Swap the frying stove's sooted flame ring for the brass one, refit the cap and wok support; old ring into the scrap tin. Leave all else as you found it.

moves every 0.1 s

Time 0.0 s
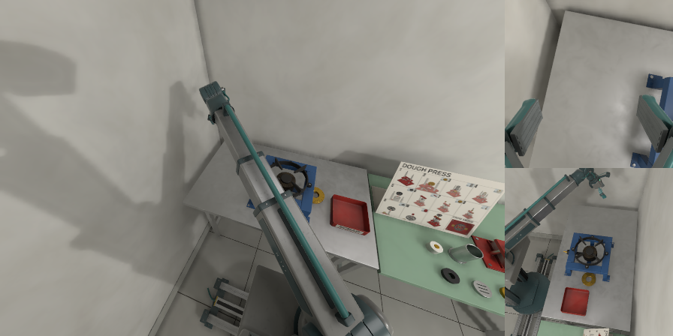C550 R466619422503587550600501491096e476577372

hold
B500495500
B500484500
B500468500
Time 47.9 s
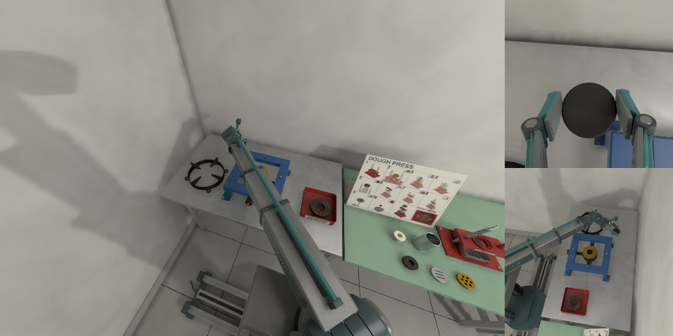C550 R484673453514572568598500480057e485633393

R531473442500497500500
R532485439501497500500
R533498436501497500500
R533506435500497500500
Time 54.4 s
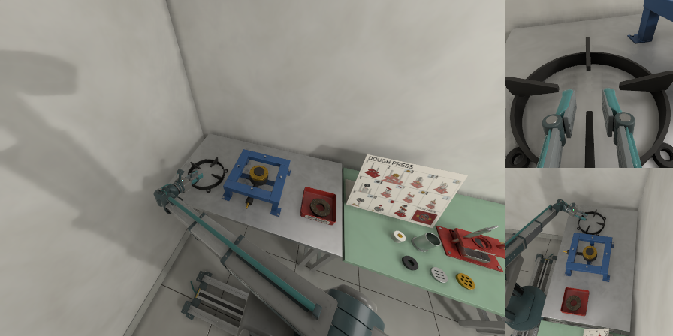C550 R423698404549528582586500449028e414675343

R504529507
R502524504
R501518502
hold
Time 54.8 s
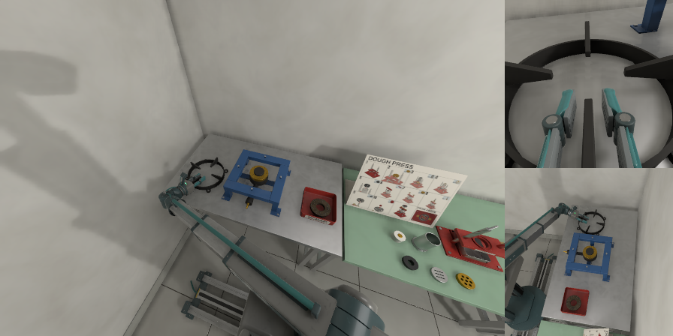C550 R424706406549528582586500449028e415683345

R501505500
hold
R500501500500500500472
hold
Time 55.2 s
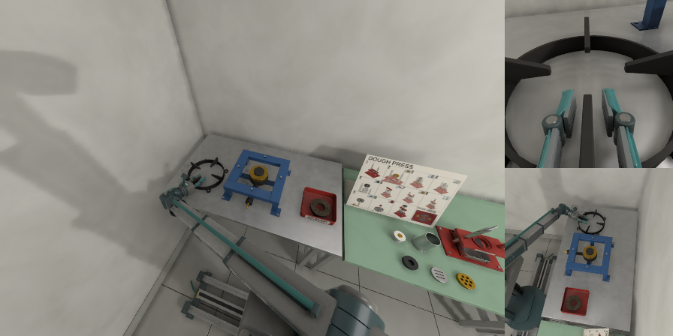C550 R424707406549528582586500449028e415684345

hold
hold
hold
hold
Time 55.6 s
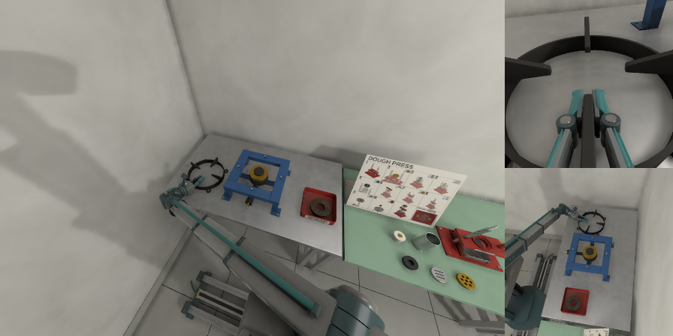C550 R424707406549528582586500449007e415684345

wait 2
R500499500
R500495500
R500489500501500499500
R500482500
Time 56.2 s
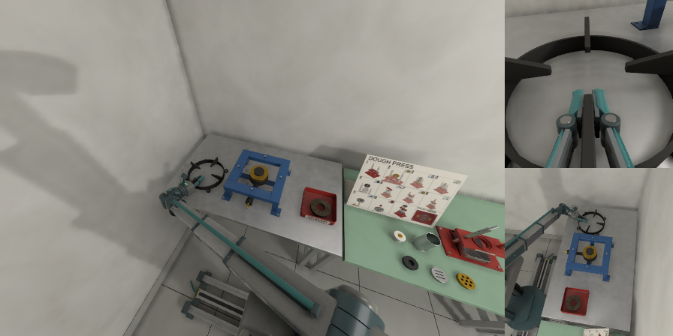C550 R424707406549528582586500449007e415683345

R500475500
R501470499503500499500
R500468499504500498500
R500475499
